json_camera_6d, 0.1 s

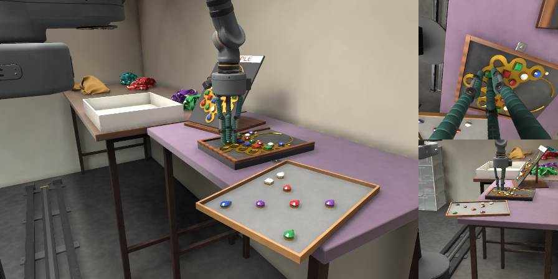R 61 -5 959, 2 96 29, 1 -29 96, 23. Camera 325, -3 -95 -30
{"arm": {"position": [0.061, -0.005, 0.959], "rotation": [-1.000, 0.012, 0.019, 0.015, -0.289, 0.957], "gripper": 0.023}}

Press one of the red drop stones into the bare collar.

{"arm": {"position": [0.061, -0.010, 0.956], "rotation": [-1.000, 0.013, 0.019, 0.015, -0.289, 0.957], "gripper": 0.023}}
